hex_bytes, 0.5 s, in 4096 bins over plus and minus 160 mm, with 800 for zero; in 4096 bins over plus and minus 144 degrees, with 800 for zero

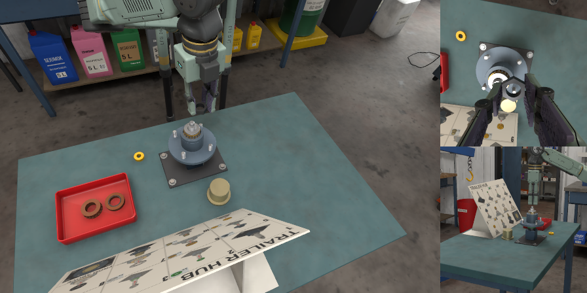R -16 427 425, 1 100 0, 86 -1 52, 29. Base. Camera 642, 6 81 58, 100 -7 0

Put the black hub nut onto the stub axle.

7966F38837FE8047FFD91800800800
